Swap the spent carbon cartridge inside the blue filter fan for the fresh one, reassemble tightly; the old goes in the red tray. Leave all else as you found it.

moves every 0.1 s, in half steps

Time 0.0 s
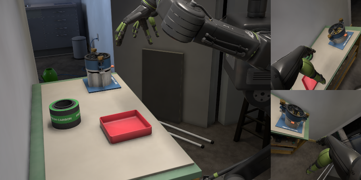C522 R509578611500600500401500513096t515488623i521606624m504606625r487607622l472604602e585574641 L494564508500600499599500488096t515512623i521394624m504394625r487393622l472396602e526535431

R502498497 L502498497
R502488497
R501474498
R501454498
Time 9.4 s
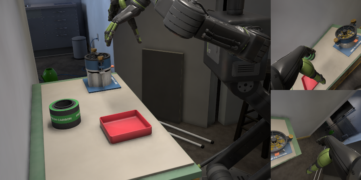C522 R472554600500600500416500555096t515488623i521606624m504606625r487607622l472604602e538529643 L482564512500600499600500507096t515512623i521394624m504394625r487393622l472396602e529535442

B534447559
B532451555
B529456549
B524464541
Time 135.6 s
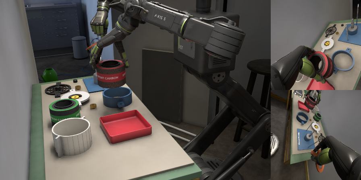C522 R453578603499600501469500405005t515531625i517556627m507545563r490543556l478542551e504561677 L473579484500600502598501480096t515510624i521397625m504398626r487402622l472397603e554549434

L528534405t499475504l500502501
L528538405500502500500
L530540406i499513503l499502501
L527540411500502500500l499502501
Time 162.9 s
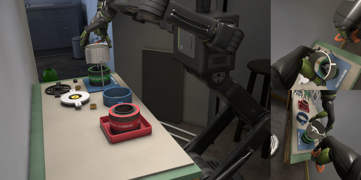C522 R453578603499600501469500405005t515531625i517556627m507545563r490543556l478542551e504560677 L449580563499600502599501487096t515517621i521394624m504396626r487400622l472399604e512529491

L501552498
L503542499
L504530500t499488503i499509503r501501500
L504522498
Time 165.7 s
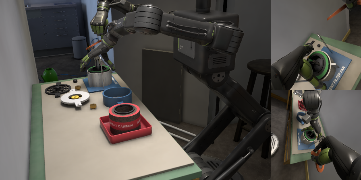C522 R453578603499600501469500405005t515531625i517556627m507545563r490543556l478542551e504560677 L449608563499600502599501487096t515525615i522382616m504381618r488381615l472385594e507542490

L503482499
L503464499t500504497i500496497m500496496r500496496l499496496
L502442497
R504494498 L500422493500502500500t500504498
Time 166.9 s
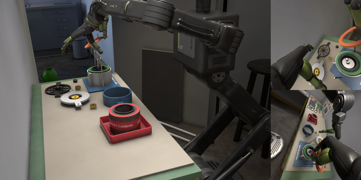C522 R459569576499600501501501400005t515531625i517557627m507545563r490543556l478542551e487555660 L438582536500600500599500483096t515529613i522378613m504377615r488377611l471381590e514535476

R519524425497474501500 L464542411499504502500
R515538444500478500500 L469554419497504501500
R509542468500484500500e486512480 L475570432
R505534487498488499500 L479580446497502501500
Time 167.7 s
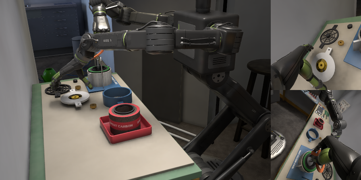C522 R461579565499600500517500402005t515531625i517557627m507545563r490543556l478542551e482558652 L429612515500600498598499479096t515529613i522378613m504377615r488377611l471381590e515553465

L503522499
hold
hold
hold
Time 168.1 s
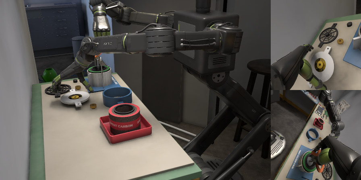C522 R461579565499600499517500402005t515531625i517557627m507545563r490543556l478542551e482558652 L429614515500600498598500478096t515529613i522378613m504377615r488377611l471381590e514555465

hold
hold
hold
L502496501
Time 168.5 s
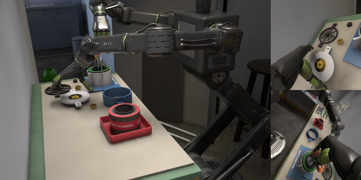C522 R461579565499600499517500402005t515531625i517557627m507545563r490543556l478542551e482558652 L429614515500600498598500478096t515529613i522378613m504377615r488377611l471381590e514555465

hold
hold
hold
hold
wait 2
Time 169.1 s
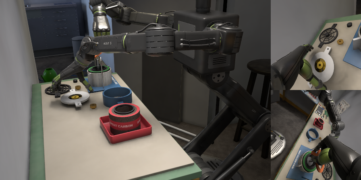C522 R461579565499600499517500402005t515531625i517557627m507545563r490543556l478542551e482558652 L429614515500600498598500478096t515529613i522378613m504377615r488377611l471381590e514555466

R503516499 L505516499502500501500
R504534500 L505532499t500496503i499503503m500505504r500504503l501503503
R504544500 L505536499502498501500t500495503
R503544499500498500500 L503528499i500504504m500506504r500504503l501503503
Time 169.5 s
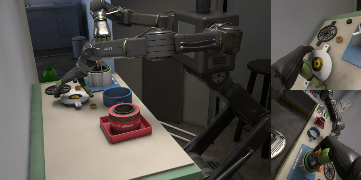C522 R461587565499600500518500402005t515531625i517557627m507545563r490543556l478542551e482561654 L430620515499600499598500479096t515525616i521380616m504382618r488380613l472383593e514558465

R503538499 L503516499i500506504m500506504r500504503l500504504
R503530499 Lt500499501i500507504m500506503r500504503l500504504
R507524500 Lt500498501i500507504m500506503r500504503l500505504
R511520502e507502509 Lt500497502i500505503m500505503r500504503l500505504
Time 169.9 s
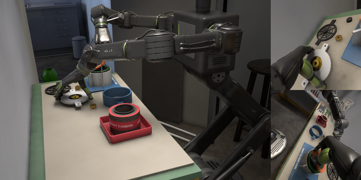C522 R462593565500600500518500402005t515531625i517557627m507545563r490543556l478542551e483565655 L430622515499600499598501479096t515522617i521388621m504389623r488385617l472389597e514559465

R511518502 Lt500496502i500505503m500504503r500505503l500504503
R511518502 Lt500499501i500501500m500505502r500505503l500504503
R511518502 Lt500501499i500502501m500501500r500506503l500507504
R511518502 Lt500493502i500505502m500502500r500507502
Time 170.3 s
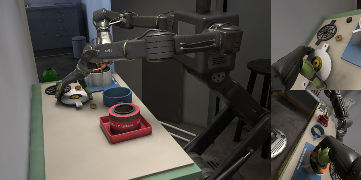C522 R463598566499600500518500402005t515531625i517557627m507545563r490543556l478542551e484565657 L430622515499600499598501479096t515522618i521390622m504391624r488392621l472396602e514559465

R513518501 Lt500484505i500510503m500504500
R513516501 L503496499t500479506i500513504m500507501
R509516501 L503484499t499482505i500514504m500508501r500504501
R503518499t501515496 L503472499m500509502r500505501
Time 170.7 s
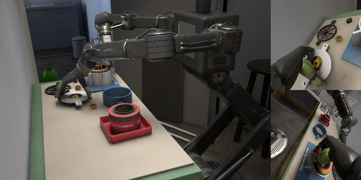C522 R465602566499600500518500402005t515531625i517557627m507545563r490543556l478542551e485567658 L430620515499600499598500479096t517517620i521389621m504390624r488395621l472398603e514558465

Rt501510498i501491497m500500502r500499502l500499501 L503462499t497485503i499516504e502478501
Rt500500499i499504499m500499504r500498506l501498505 L503462499
Rt500493499i499513499m500499509r500497506l501497506 L503474499
Rt500492499i499513498m500499505r500499507l500499506
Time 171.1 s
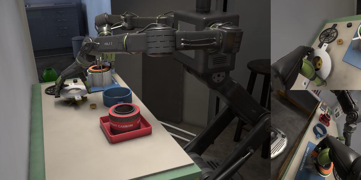C522 R465603566499600500518500402012t515527624i516565626m507544570r490540562l479539556e485568658 L430614515499600499598500479096t516517620i521389621m504390624r488395621l472398603e515555465

R503496499i499511499l500500504
R503494499t500497500i500504500m500500502r500501503
R503486499m499500504 Lt496485503i500515505m501510501
R503478499r500500501l500500501 L503496499
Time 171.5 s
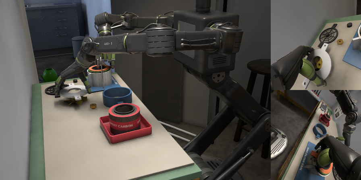C522 R465601567499600500518500402020t515522624i515572625m506543573r490541566l479539559e485567658 L430614515499600499598501479096t516517620i521389621m504390624r488395621l472398603e515555465

R501472498t500501500m500500502
R501472498
R503482499 Lt496486503i500516505r501505501
R504492498
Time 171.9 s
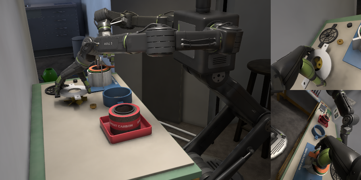C522 R465597567499600500518500402019t515523624i516571625m506543574r490540566l478539560e485566658 L430614515499600499598501479096t515518620i521389622m504390624r488395621l472398603e515555465

hold
hold
R501478498502504501500
R498454499502508501500
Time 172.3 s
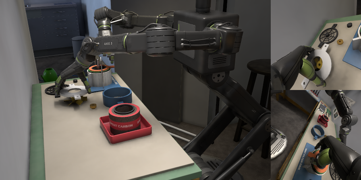C522 R464594567499600500516500401019t515523624i516571625m506543574r490540566l478539560e485565657 L430614515499600499598501479096t514518620i522389622m505390624r488395621l472398603e515555465

R493432500500512500500 Lt498486503m500510502
R486422501500514500500e497464494 L504494498
R474426505500514500500 L503480499
R464438506500514500500 L503460499
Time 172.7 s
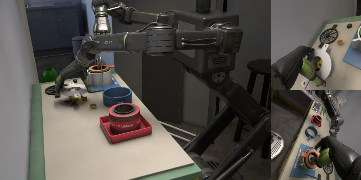C522 R460579567499600500506500400019t515523624i516571625m506543574r490540566l478539560e484558656 L430612515499600499598501479096t515518620i522389622m504390624r488395621l472398603e515554465

R451458508500514500500 L504436505501502498500
R441476509501512503500 L507418509t499487502i499516504r500506501
R430496512501514503500 L510406518503502499500e503458511
R420510513500516500500 L516408528e505452515
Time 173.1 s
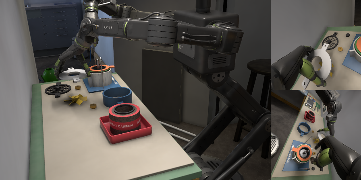C522 R446576570499600500496500400019t515523624i516571625m506543574r490540566l478539560e482556653 L431594518500600501598500478096t516517620i521390622m504391624r488396621l472398603e516547466

R414528516500518500500 L521416540e501456522
R409542516502520501500 L524430549e499462525
R409550516501520503500 L528444558503502499500t496488503i499516505r501505501e495468527
R412554515499520502500 L534458569e494472529
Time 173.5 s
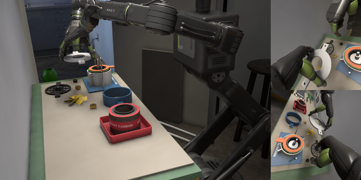C522 R426585574499600500482500402019t515523624i516571625m506543574r490540566l478539560e479559648 L436581530500600502597500477096t516518620i521390622m504391624r488396621l472398603e516538470

R417558514499518502500 L539474576e494474534
R426554512501518503500 L541486584501500498500
R444542509501514503500 L541496587502502497500t498487503m500508501r501503501
R464528506501510503500 L541500587503502499500
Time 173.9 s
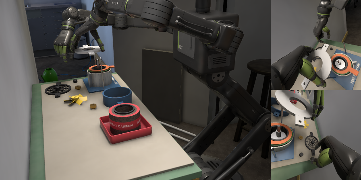C522 R411596577499600500470500404019t515523624i516571625m506543574r490540566l478539560e476563642 L444579548502600503597499476096t515519620i521390622m504391625r488396621l472398603e514533478

R482514503 L540508582
L536514572503502499500m500509501r501505501e488492544
R504498498500500500500 L526520550
L514522527
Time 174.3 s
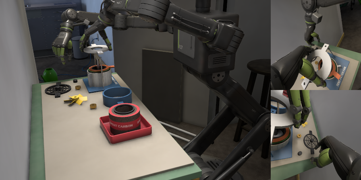C522 R409597577499600500469500405019t515523624i516571625m506543574r490540566l478539560e476564641 L450583562501600504597499476096t515519620i521390622m504391624r488396621l472398603e512532487

L507516509
hold
hold
hold
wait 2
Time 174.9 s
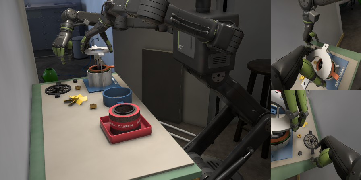C522 R409597577499600500469500405019t515523624i516571625m506543574r490540566l478539560e476564641 L450584563502600504597499476096t515519620i521390622m504391624r488396621l472398603e512532487

L501500498
L498504499499500502500
L498508499
L500512500
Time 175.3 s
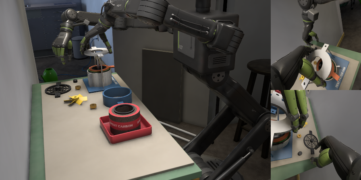C522 R409597577499600500469500405019t515523624i516571625m506543574r490540566l478539560e476564641 L449586563501600503597500476096t515519620i521390622m504391624r488396621l472398603e511533488

L503524499
L503536499
L502546497
L504550498r500506502
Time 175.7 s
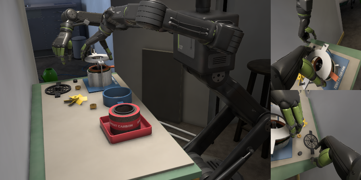C522 R409597577499600500469500405019t515523624i516571625m506543574r490540566l478539560e476564641 L449595563501600503597500476096t515519620i521390622m504391624r488396621l472398603e510537487

L503548499
L503544499e493514508
L503532499r501504501e496508507
L503518499e495510504
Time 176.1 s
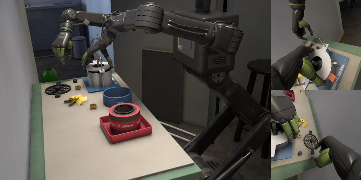C522 R409597577499600500469500405019t515523624i516571625m506543574r490540566l478539560e476564641 L449603563501600503597500476096t515519620i521390622m504391624r488396622l472398603e508540488

L503506499e496510502
hold
L502500497
hold
Lt498491502i499512504m500507501r501503501l500501501
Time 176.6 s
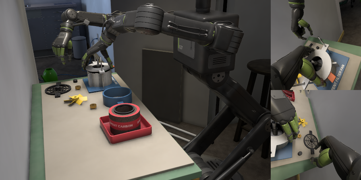C522 R409597577499600500469500405019t515523624i516571625m506543574r490540566l478539560e476564641 L449604563501600503597500476096t515519620i521390622m504391624r488396622l472398603e508541488

Lt499497501i500504502m500502501r500501500l500500501
L503498499t500501499i500499499m500499499r500499500l500499499
Lt500503498i500498498m500497498r500497499l500496497
Lt498505497i500496497m500495497r500495498l500494496
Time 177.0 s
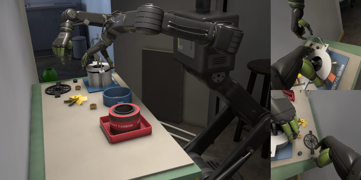C522 R409597577499600500469500405019t515523624i516571625m506543574r490540566l478539560e476564641 L449604563501600503597500476096t516521619i521388621m504389623r488394622l472399604e508541488

Lt504511492i500488491m500486490r500488492l500487491
Lt500508494i500490493m500489492r500484490l499485488
Lt497503497i500494496l499488490
Lt498499500i500499499m500499499
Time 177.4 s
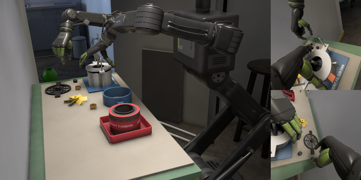C522 R409597577499600500469500405019t515523624i516571625m506543574r490540566l478539560e476564641 L449604563501600503597500476096t515530612i521377613m504377615r488378612l472385595e508541488

Ll499496496
L503494499l499496496
L504484498
L504470498l499497497
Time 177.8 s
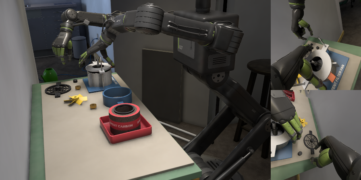C522 R409597577499600500469500405019t515523624i516571625m506543574r490540566l478539560e476564641 L449603563501600503597500476096t515529613i521377613m504377615r488377611l472383592e508541488

L504450498500504500500
L506434497500508500500
L518432492499512502500
R503498495t500494500i500505500 L532440489499516502500e519472476
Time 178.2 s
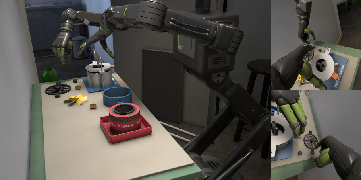C522 R409597577499600500469500405019t515523624i516571625m506543574r490540566l478539560e476564641 L451591562501600503596500470096t515529613i521377613m504377615r488377611l471382591e511536485

R510500478500502500500 L550458483500516500500e520478466
R516506458500506500500 L564476478500516500500e524484456
R524514433500510500500 L576498473500518500500e525492450
R529518412500512500500 L585512471500520500500
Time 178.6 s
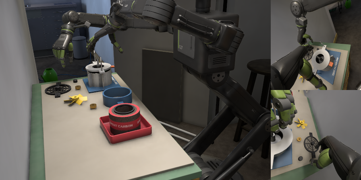C522 R412599569499600500465500406027t515517624i516576625m506543574r490540566l478539560e475564639 L463586558501600503591501459096t515529613i521377613m504377615r488377611l471382591e516532476

R533520401500514500500e487496462 L587528470501520498500
R534522399500516500500 L587538470501520498500
R534520399499516502500 L582542472498520499500
R534522399499514502500 L574540477498520499500
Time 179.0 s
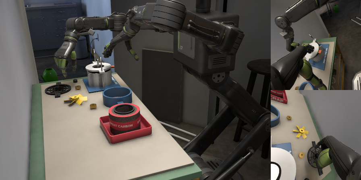C522 R418604547499600500455500411028t515517624i516576625m506543574r490540566l478539560e472564630 L481593552501600503584501445096t515529613i521377613m504377615r488377611l471382591e522535464

R534524399500514500500 L557532482500516500500
R532522398500514500500 L539522486500510500500
R532522403500514500500e494496427 L520510493
R530518411499514502500 L508502498
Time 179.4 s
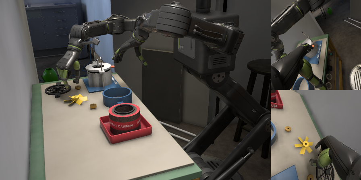C522 R425610526500600500446500416028t515517624i516576625m506543574r490540566l478539560e470564615 L490599549501600502579501439096t515529613i521377613m504377615r488377611l471382591e524538459

R522512432499512502500
R516510454500508500500
R510504478
hold
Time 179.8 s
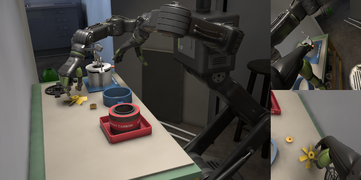C522 R428612514500600501441500419028t515517624i516576625m506543574r490540566l478539560e470564605 L490599549501600502579500439096t515529613i521377613m504377615r488377611l471382591e524538459

hold
hold
hold
hold
L502500501
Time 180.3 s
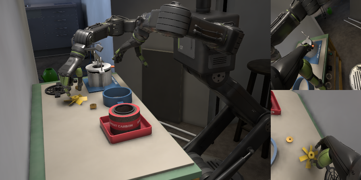C522 R429612515500600500441500419028t515517624i516576625m506543574r490540566l478539560e470564606 L490599549501600502579500439096t515529613i521377613m504377615r488377611l471382591e524538459

hold
hold
hold
R501516503498498499500
R500532504t500505500i500495500
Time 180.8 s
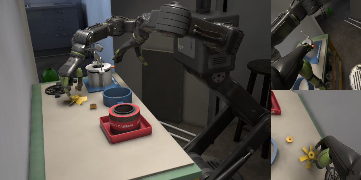C522 R428613515500600500442500419028t515517624i516576625m506543574r490540566l478539560e470565606 L490599549502600502579500439096t515529613i521377613m504377615r488377611l471382591e524538459

R500536504500498500500
R502526501
R503516499t500504500i500496500
Ri499496500
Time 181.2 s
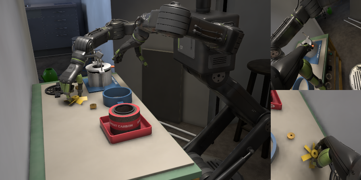C522 R428620515500600500443500418020t515522624i516571625m506543574r490540566l478539560e470569606 L490599549502600502579500439096t515529613i521377613m504377615r488377611l471382591e524538459

Rt499500500i499496500
Rt500498500i500495500
Rt499500500i500499500
R501498503t501512498i502490497m500500499r500500499l500500499
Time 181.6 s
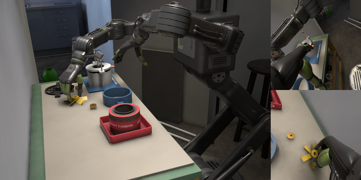C522 R428620515500600500443500418019t515521624i515568626m506543574r490540566l478539560e470569606 L490599549502600502579500439096t515529613i521377613m504377615r488377611l471382591e524538459

R501486503t502523494i503481493m500500497r500500497l501500497
R502474501t502529491i504474490
R502462501t502522493i503480493m500500497r500500497l501501497
R502460501t501514497i502487497m500500497r500500497l501500497e498478499
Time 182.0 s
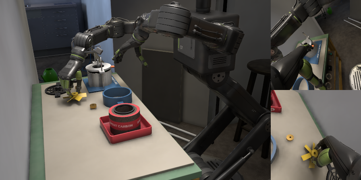C522 R428614515500600500442500418012t516527624i516564624m507544570r491540562l479540556e470567606 L490599549502600502579500439096t515529613i521377613m504377615r488377611l471382591e524538459

R502474501t501510498i501491498m500500497l500500498e500484500 L503498502
Rm500500497r500500497l500500498e501494498
Rm500500497l500500498
R503498499m500500497r499500497l500501498
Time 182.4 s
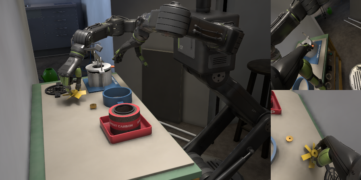C522 R428612515500600500442500418013t516526624i516565625m507544566r491540559l479540553e470565606 L490599549502600502579500439096t515529613i521377613m504377615r488377611l471382591e524538459

R504494500 L501498498
R503476502500502500500m500501497r500501498l500501498 L502498485500494500500
R502456504499506502500 L502498469500488500500e520498477
R506430510499510502500 L504498446500480500500e535496465
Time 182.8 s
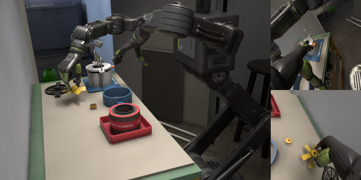C522 R428606516499600499440499420013t516526624i516565625m507545563r490541557l479541551e470562607 L490599544501600502583500444096t515529613i521377613m504377615r488377611l471382591e526538456

R509410519500512500500r499501499l500501499 L503498428500474500500e546502453
R516404532500514500500 L504498419500470500500e554506448
R522408545502514501500 L504500414500468500500e559506451
R527418560502514501500t501512497i501488497r500502500 L502500418498468499500e556510456
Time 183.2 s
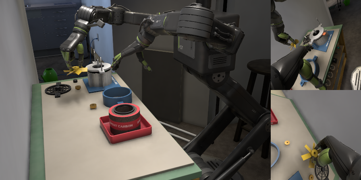C522 R432587523499600500432499426013t516526624i516565625m507545563r490542556l478542551e471552613 L491599526501600503593500464096t515529613i521377613m504377615r488377611l471382591e538539446

R532428572500516500500t502515496i502486495 L502498427498472499500e550512462
R535440583500516500500t502517495i502483494 L502498445498480499500e539508474
R536452589500514500500t502520494i503481493 L501498466500486500500
R540464593501514498500t502523492i503479492 L501498482
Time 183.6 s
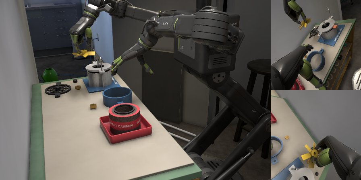C522 R439575541498600499424498435013t516526624i516564625m507545563r490543556l478542551e474545628 L491599516501600504597500478096t515529613i521377613m504377615r488377611l471382591e547541440

R542476594501514498500t503526491i504476491 L500498496
R540494589501514498500e529498580
R535514579501512498500t502525491e528506570
R527538560503512499500e522518557
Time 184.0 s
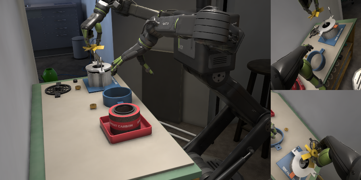C522 R447576559499600499418498443012t516527624i516564625m507545563r490543556l478542551e480545646 L491599516501600503597500477096t515529613i521377613m504377615r488377611l471382591e547541439

R518554541502510501500t502521493i503479492r500500499e514526539
R511554521500508500500t502518494i502481493e507524523
R507542509501506498500t501510498i500489497m500501499
R503522502t501509498i500490497
